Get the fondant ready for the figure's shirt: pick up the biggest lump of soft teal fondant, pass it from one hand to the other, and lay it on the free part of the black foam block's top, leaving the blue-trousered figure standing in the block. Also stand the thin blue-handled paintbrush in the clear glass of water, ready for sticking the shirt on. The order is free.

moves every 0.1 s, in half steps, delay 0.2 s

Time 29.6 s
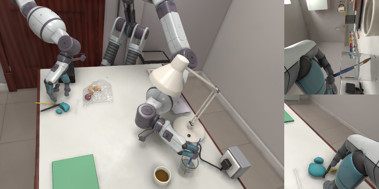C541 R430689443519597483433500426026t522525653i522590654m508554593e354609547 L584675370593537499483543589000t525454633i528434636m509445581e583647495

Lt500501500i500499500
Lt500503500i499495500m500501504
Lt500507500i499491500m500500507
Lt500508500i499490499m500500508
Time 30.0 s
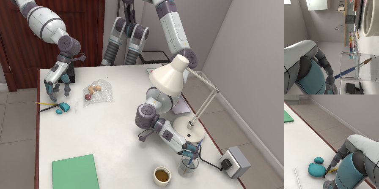C541 R430689443519597483433500426026t522525653i522590654m508554593e354609547 L584675370593537499483543589000t524455633i528433636m509445581e583647495

Lt500505500m500500503
Lt500501500m500500505
Lt500499500m500500504
L496496501m500500504
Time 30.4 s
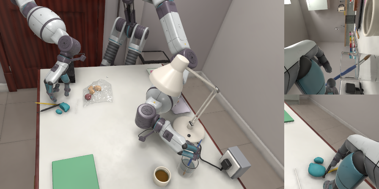C541 R430689443519597483433500426026t522525653i522590654m508554593e354609547 L584675370593537499483543589008t524463633i526422635m509446588e583647495

L488492501
L475484500
L463480499
L447478503496504501500
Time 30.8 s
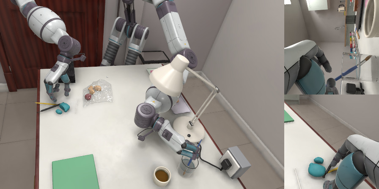C541 R430689443519597483433500426026t522525653i522590654m508554593e354609547 L583674370593537499483543589007t524462633i526422635m509446593e583647494

L434480507494508500500
L420486510492514500500
L412490512490518501500e491510504
L417498513488518501500
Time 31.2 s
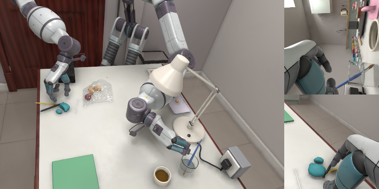C541 R430689443519597483433500426026t522525653i522590654m508554593e354609547 L571670371592538494487546588007t524462633i526422635m509446593e580648494

L428498510488516501500
L446502508492512500500
L468500504494508500500
L486500502
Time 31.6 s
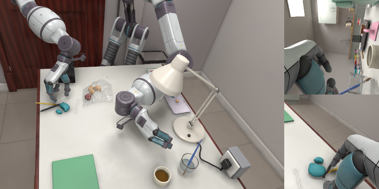C541 R430689443519597483433500426026t522525653i522590654m508554593e354609547 L554669373590538480497553585007t524462633i526422635m509446593e578651495

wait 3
Li500500501
Lt500503505i498495507
Lt500517516i496479517
Lt502537520i496461518
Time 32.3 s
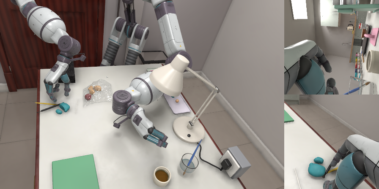C541 R430689443519597483433500426026t522525653i522590654m508554593e354609547 L551669373590537477499554584007t524462633i526422635m509446593e577652495

Lt499540514i498461510
Lt498531504i500472500
Lt496517498
Lt498509498
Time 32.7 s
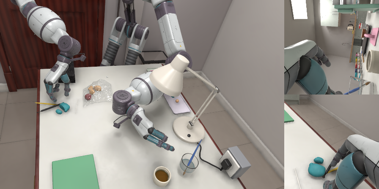C541 R430689443519597483433500426026t522525653i522590654m508554593e354609547 L552669373590537477499554584061t525496654i522383655m509446593e577652495

hold
hold
R503502495 L498502507501502502500t500497501i500502500
R508506490500498500500 L493502514502504506500t499493501i499505501
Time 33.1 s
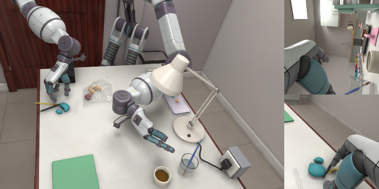C541 R430689443519597483433500426026t522525653i522590654m508554593e354609547 L552669373590537477499554584084t522514652i522372653m509446593e577652495

R514510482500494500500 L488504524505510513500t499490501i499507501
R517512477500494500500 L484504533506516517500t500490500i500506499
R519514479500494500500 L479508545506520523500t500490500i500506498e556498533
R514516484 L477510554507522527500t500490500i500504498
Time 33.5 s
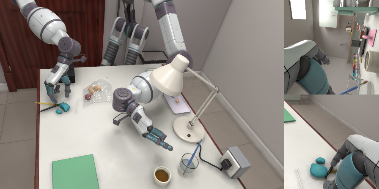C541 R431690441519597484434500424026t522525653i522590654m508554593e356610546 L550670376587541475500553585072t521507653i521382656m509446593e580652497

R510518489 L475508554509522529500t500489500i500505499
R504518493498498501500 L473510555509522529500t500489500i500507500
R501514496 L473512555509522529500t500489500i500510500
R499510498t500501500i500499500 L475512554509522529500t500489500i500510500
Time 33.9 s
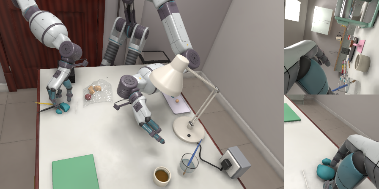C541 R434694437519597485437500423026t522525653i522590654m508554593e359611543 L545672386574557465504548587056t521494653i522389654m509446593e592652505

Rt500504500i500496500 L477512554509524529500t500490500i500511500e559478538
L477512554509524529500t500492500i500511500e561472538
Rt500504500i501496500 L474512552509524529500t501500500i500503500m500500499e559470536
R500502500t500504500i501496500 L472512551510522530500t500503500m500500501
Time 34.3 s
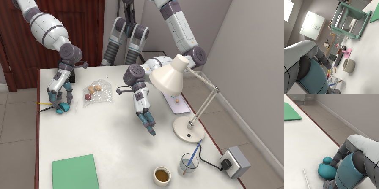C541 R434696437519597484437500422024t522526653i522588654m508554593e360613543 L538675397555573458510544589036t521480653i522402654m509446593e604650513

Ri500496500 L469508547512522530500t500499500i500502500
Rt500504500i500496500 L464506544514522529500t499500500i500501500m500500501
Rt500504500i500496500 L457504540515522527500t500495500i500505500m500500498
Ri500496500 L452502537515522527500t500498500i500502500m500500499e527472509
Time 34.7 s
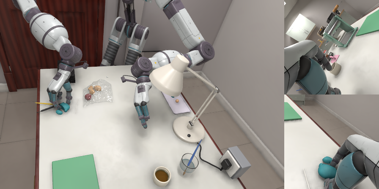C541 R434696437519597484437500422017t522531653i523583655m508554593e360613543 L532678408532584457516540590033t521479653i522406655m509446593e614644521

Rt500505500i501495500 L449498534518522528500t500498500i500502500
Ri501494500 L449498534518520528500t500494499i500505499m500500498
Rt500506500i501493500 L447500534518520528500t500499500i500499500m500500501
Rt500505499i501494499 L447500534518522528500i500499500
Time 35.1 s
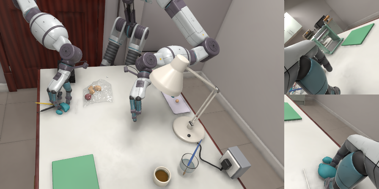C541 R434696437519597484437500422015t522533654i523582655m508554593e360613543 L521679416509593463523534591028t521476653i522409655m509446592e620639523

Rt500510498i501490498m500500497 L448500532518522528500
Ri501490497m500499496 L448502532518522528500e514476496
Rt500510498 L446502532518520528500e511478495
Rm500500496 L446500532518520528500
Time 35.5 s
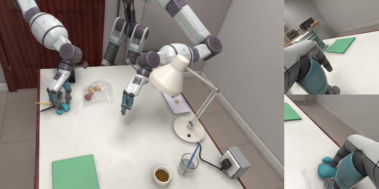C541 R434696437519597484437500422013t522534654i523580656m508554592e360613543 L509679424487596475531528591026t521475653i522409654m509446593e623636524

Rm500500496 L448502532518522528500
Rm500500496 L450504530516522529500
Rm500500496 L453504527515518527500
Rm500500496 L458502523514516521500
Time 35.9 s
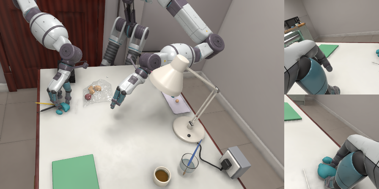C541 R434696437519597484437500422011t521535654i523578655m508554587e360612543 L497679432466594490539523589026t521475653i522409654m509446593e624632522

Rm500501497 L471502516510512516500
Rm500501498 L482500509505508511500
hold
hold
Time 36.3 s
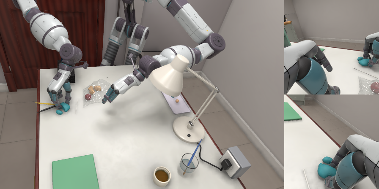C541 R434696437519597484437500422010t521536654i523578655m509554582e360612543 L488679438452588503546522586026t521475653i522409654m509446593e623630520

hold
hold
hold
R500496500 L490500501504502501500
R500488500 L476496504507506504500
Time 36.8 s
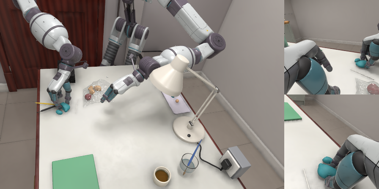C541 R434696437519597484437500422010t521536654i523578655m509555581e360612543 L487679438450586505547522586026t521475653i522409654m509446593e623630519

R500476500 L453490508515510509500
R500466500 L433486511519514511500
R498456509499502498500 L415482516524518514500
R493452520499506498500 L407482516527520516500
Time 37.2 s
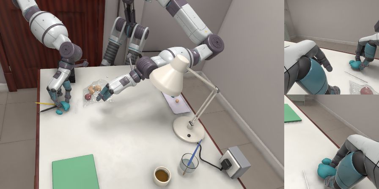C541 R434693437519597484437500422009t521537654i523578655m509555581e359611543 L480677440447584514550518585026t521475653i522409654m509446593e621631516

R487452538497508497500 L401480517527520518500
R485454555495508497500 L400480520528520520500
R481454571498508499500 L407482518527518518500
R484454581498508501500 L421484514522516515500
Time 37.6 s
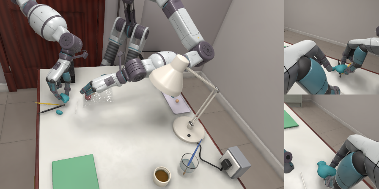C541 R433683443520596482434499425009t521537654i523578655m509555581e355607546 L461673445442573536560508579026t521475653i522409654m509446593e607639508

R488458575501504504500 L445488510515512511500
R494464564503500505500 L465494507510508506500
R499474544 L484496502
R499484527503498503500 L496500501502500501500
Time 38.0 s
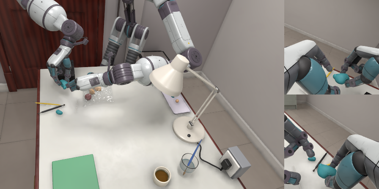C541 R430674458518596479431497428009t521537653i523578655m509555581e347604554 L446670448440561552568503573026t521475653i522409654m509446593e592648502

R499494513
hold
R501500502502500499500
L500500500
